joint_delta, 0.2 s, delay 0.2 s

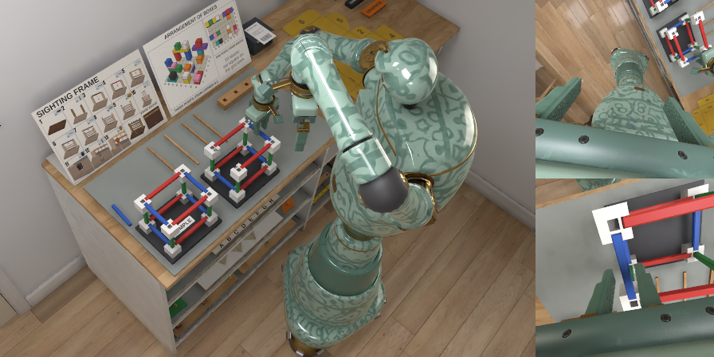R joints 48 52 -58 122 109 -123 -33, 360 -240 208, 0 0 -100, 71 71 0, 28. L joints 150 25 -101 84 -93 141 -172, 326 123 674, 0 0 -100, 0 -100 0, 110. Torso joints 496. Base. Camera 508 889 1612, -10 -55 -83, -100 5 9

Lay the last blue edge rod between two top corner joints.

R550509499517574460542500 L501500500499500501499500
